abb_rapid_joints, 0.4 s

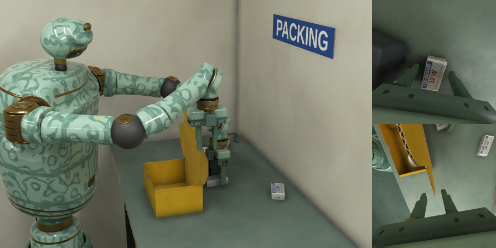R joints 97 10 -67 69 136 -140 -4, 561 -50 254, -2 4 -100, 90 43 0, 36. L joints 88 36 -96 80 110 -90 102, 556 222 24, -1 0 -100, 51 -86 0, 74. Torso joints 289. Base. Camera 788 -1403 782, -20 93 -32, 98 20 -2
T_ROB_R: MoveAbsJ [97.2,10.0,-66.7,68.7,136.0,-140.4,-4.2], vmax, fine, tool0;
T_ROB_R: g_MoveTo 36.1;
T_ROB_L: MoveAbsJ [87.6,35.8,-96.3,79.7,109.9,-90.1,102.4], vmax, fine, tool0;
T_ROB_L: g_MoveTo 74.0;
Set_torso [288.5];
Set_base [0.0,0.0,0.0];

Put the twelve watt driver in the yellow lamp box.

T_ROB_L: MoveAbsJ [86.7,35.4,-96.3,79.1,108.9,-89.1,102.0], vmax, fine, tool0;
Set_base [0.0,-0.1,0.0];
